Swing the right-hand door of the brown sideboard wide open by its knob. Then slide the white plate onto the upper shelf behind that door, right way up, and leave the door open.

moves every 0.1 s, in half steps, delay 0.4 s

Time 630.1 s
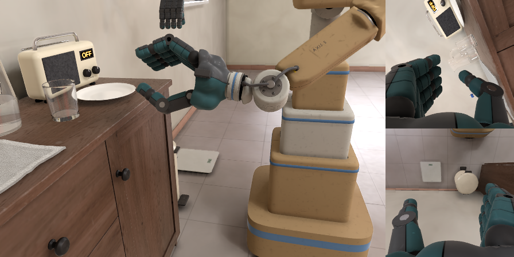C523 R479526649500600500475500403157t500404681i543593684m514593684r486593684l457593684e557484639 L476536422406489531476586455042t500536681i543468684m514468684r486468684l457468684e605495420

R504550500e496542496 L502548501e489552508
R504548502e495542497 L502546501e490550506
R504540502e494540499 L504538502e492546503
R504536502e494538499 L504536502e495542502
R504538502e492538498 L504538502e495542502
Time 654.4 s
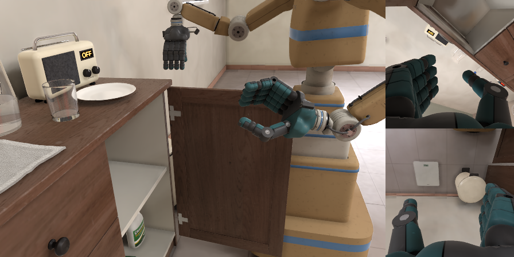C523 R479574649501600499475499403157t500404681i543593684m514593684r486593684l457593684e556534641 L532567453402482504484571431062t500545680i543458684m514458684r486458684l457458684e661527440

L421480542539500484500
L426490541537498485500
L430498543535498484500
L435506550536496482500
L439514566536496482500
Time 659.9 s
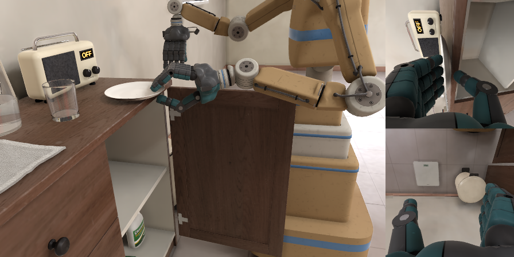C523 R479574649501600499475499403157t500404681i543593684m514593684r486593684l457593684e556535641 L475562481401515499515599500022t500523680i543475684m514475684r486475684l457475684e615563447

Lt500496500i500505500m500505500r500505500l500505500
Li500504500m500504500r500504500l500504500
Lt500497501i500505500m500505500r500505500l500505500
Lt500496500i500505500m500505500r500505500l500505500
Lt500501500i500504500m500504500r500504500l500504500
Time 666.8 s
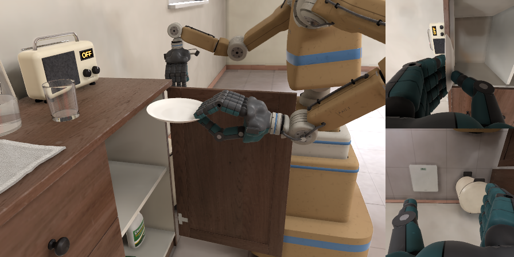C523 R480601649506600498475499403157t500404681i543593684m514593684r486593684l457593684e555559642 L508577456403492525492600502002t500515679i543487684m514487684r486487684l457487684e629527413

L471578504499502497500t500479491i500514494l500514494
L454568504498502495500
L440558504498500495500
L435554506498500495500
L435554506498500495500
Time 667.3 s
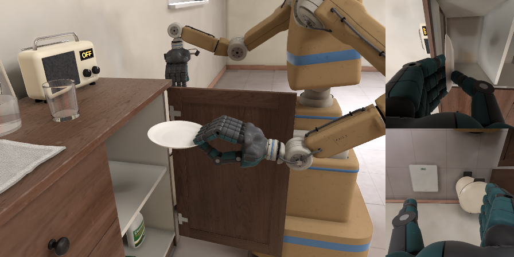C523 R480601649506600498475499403157t500404681i543593684m514593684r486593684l457593684e555559642 L504598456404492525492600502002t500515679i543487684m514487684r486487684l457487684e634555428

L436554504500500496500
L436554504500500496500
L436554504498498495500
L436552504498498495500
L437552505498500495500
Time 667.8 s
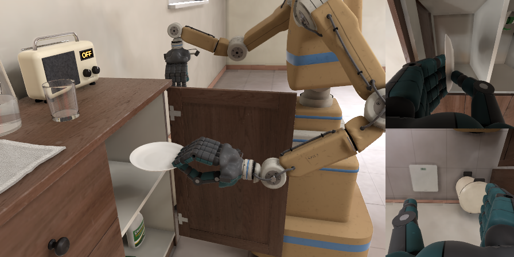C523 R480601649506600498475499403157t500404681i543593684m514593684r486593684l457593684e555559642 L486615457403496525496600501002t500515679i543487684m514487684r486487684l457487684e620571436

L437552505498500495500
L442550505500498496500
L445546504500498496500
L454540504498500495500
L462536504498500495500
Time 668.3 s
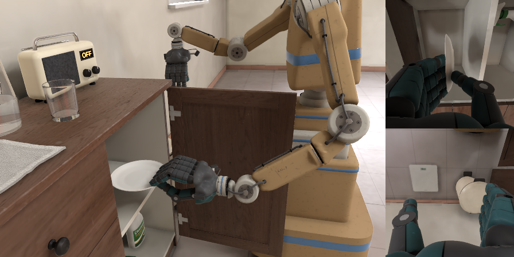C523 R480601649506600498475499403157t500404681i543593684m514593684r486593684l457593684e555559642 L468632458403501525501600499002t500515679i543487684m514487684r486487684l457487684e600582444

L479530501498500495500
L493522501497500492500
L500518500497498492500
L502516501499498493500
R502498501 L504518502498500495500
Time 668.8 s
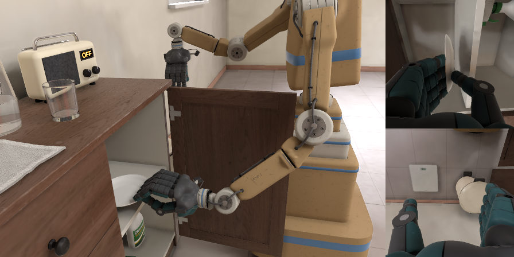C523 R480601649506600498475499403157t500404681i543593684m514593684r486593684l457593684e555559642 L456644459403506525506600498002t500515679i543487684m514487684r486487684l457487684e583586452

L502516501498500495500
L502514501498500495500
L503514499498500495500
hold
L502498501501500498500
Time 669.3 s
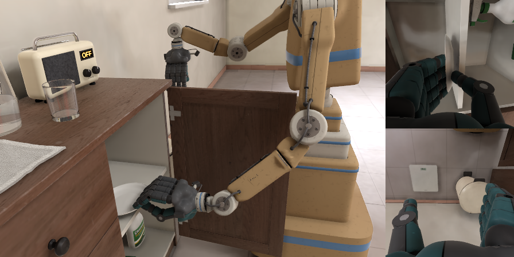C523 R480601649506600498475499403157t500404681i543593684m514593684r486593684l457593684e555559642 L456651459404514525513599496002t500515679i543488684m514488684r486488684l457488684e582587453

hold
hold
Lt500484494i500510496m500508497r500508497l500510496
Lt500494498i500503499m500503499r500503499l500503499
Lt500501500i500499500m500499500r500499500l500499500
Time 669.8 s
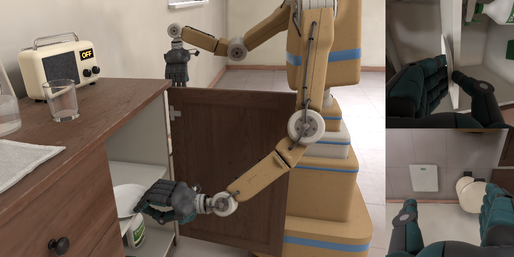C523 R480601649506600498475499403157t500404681i543593684m514593684r486593684l457593684e555559642 L456653459404516525516599496002t500516680i543488683m514488683r486488683l457488683e581587454

Lt500501500i500499500m500499500r500499500l500499500
Lt500502500i500498500m500498500r500498500l500498500
Lt500502499i500498499m500498499r500498499l500498499
Lt500506499i500493499m500494499r500494499l500493499
Lt500513500i500488500m500489500r500489500l500489499
Lt500511501m500490500r500490500l500488500
Lt500507501l500493500
Li500497500l500497500
hold
L502496501498500499500t500503500i500497500m500497500r500497500l500497500
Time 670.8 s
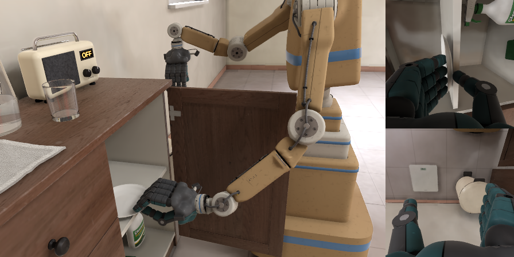C523 R480601649506600498475499403157t500404681i543593684m514593684r486593684l457593684e555559642 L456653459405517525516599496020t500525679i543478683m514478683r486478683l457478683e581587454

L512496499t500507500i500494500m500494500r500494500l500494500
L524494496499500497500
L536496491
L543496490499500497500i500498500m500498500r500498500l500498500
L546502489498500495500
L541508489498500495500t500502500i500499500m500499500r500499500l500499500
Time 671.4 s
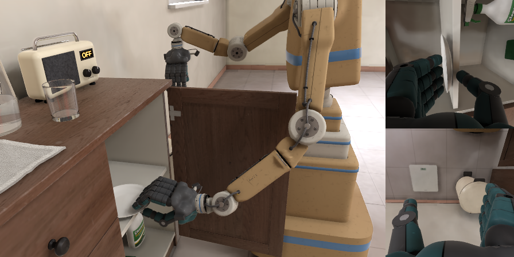C523 R480601649506600498475499403157t500404681i543593684m514593684r486593684l457593684e555559642 L457653459405518525517598495035t500532680i543470683m514470683r486470683l457470683e584587452

L528514494500500496500i500499500m500499500r500499500l500499500
L510518498499500497500t500501500
L487512505
L468502511
L460496514
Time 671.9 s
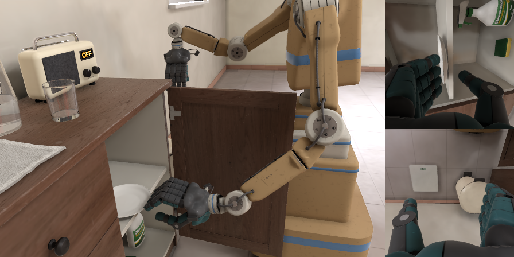C523 R480601649506600498475499403157t500404681i543593684m514593684r486593684l457593684e555559642 L468655456406522524522597494042t500536680i543468683m514468683r486468683l457468683e593586449

L461496512499500497500
L461496512
L460494509
L461496512
L461496512
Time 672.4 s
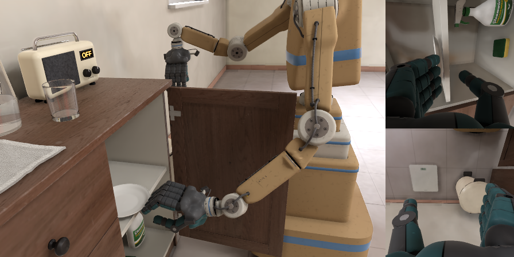C523 R480601649506600498475499403157t500404681i543593684m514593684r486593684l457593684e555559641 L462658458406523524522597494043t500536680i543467683m514467683r486467683l457467683e584587453

L466496510
L474494507
L488494505
hold
L502496501
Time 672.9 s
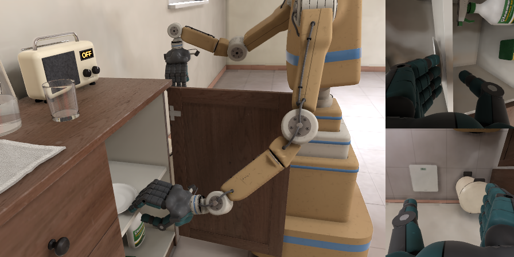C523 R480601649506600498475499403157t500404681i543593684m514593684r486593684l457593684e555559642 L451658460406524524523597494043t500536680i543467684m514467683r486467684l457467684e573587456

hold
hold
L515494496
L528494494
L544494488
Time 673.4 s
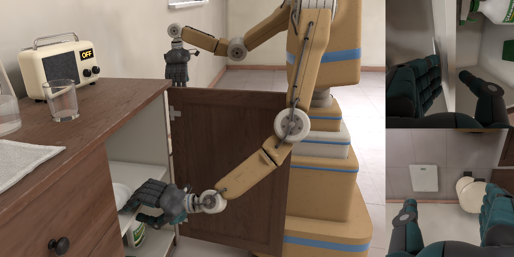C523 R480601649506600498475499403157t500404681i543593684m514593684r486593684l457593684e555559642 L448658461406524524523597494043t500536680i543467684m514467684r486467684l457467684e572587457

L553490488t500502500i500498500m500498500r500498500l500498500
L561484485
L565474485t500503500i500497500m500497500r500497500l500497500
L569464483t500504500i500497500m500497500r500497500l500497500
L571456482t500503500
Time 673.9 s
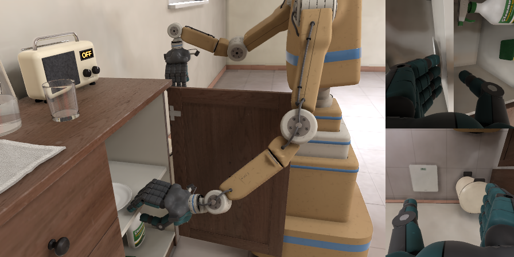C523 R480601649506600498475499403157t500404681i543593684m514593684r486593684l457593684e555559642 L455658459406524524524597494043t500536680i543467684m514467684r486467684l457467684e581587453

L566454484t500505500i500496500m500496500r500496500l500496500
L560458487t500503500i500498500m500498500r500498500l500498500
L546468489t500504500i500496500m500496500r500496500l500496500
L530478493
L514488498t500503500
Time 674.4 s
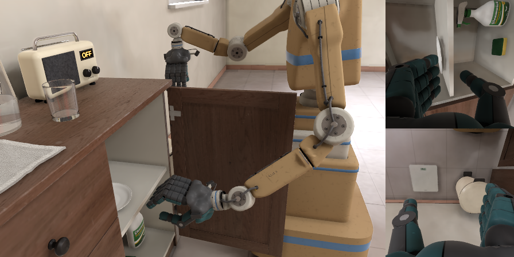C523 R480601649506600498475499403157t500404681i543593684m514593684r486593684l457593684e555559642 L473650455406525524524597494051t500540680i543463684m514463684r486463684l457463684e603581443

L504494500
hold
hold
hold
hold
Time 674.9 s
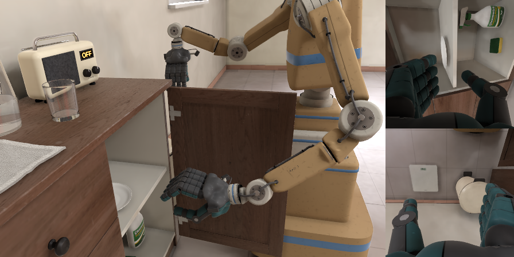C523 R480601649506600498475499403157t500404681i543593684m514593684r486593684l457593684e555559641 L482644453406524524524597494058t500543680i543459684m514459684r486459684l457459684e610577440

hold
L500496500
hold
hold
hold
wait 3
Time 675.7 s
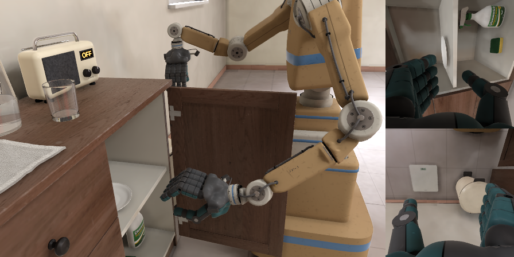C523 R480601649506600498475499403157t500404681i543593684m514593684r486593684l457593684e555559642 L481644452406524524523597494059t500544680i543459684m514459684r486459684l457459684e610578440

hold
hold
hold
hold
hold
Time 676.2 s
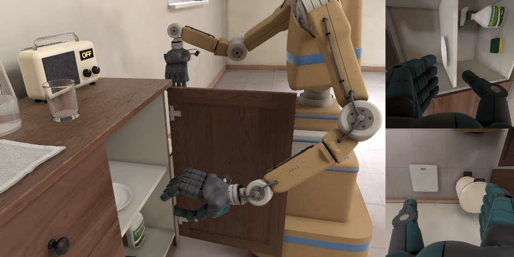C523 R480601649506600498475499403157t500404681i543593684m514593684r486593684l457593684e555559642 L481644452406524524523597494059t500544680i543459684m514459684r486459684l457459684e610578440

done
